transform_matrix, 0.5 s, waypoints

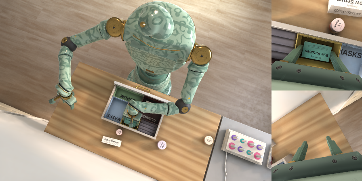R 561 -401 938, 33 -11 -94, -32 -95 0, 59. L 515 -6 819, 34 0 -94, -1 -100 0, 85. Base. Camera 609 74 2094, -23 -9 -97, -35 94 -1
right matrix: 0.889 -0.322 0.327 0.561 -0.303 -0.947 -0.109 -0.401 0.344 -0.002 -0.939 0.938; gripper: 0.059
left matrix: 0.942 -0.012 0.336 0.515 -0.011 -1.000 -0.005 -0.006 0.336 0.001 -0.942 0.819; gripper: 0.085
base: 0.000 0.000 0.000

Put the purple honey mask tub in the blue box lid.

left matrix: 0.935 -0.044 0.351 0.522 -0.040 -0.999 -0.016 0.014 0.352 0.001 -0.936 0.892
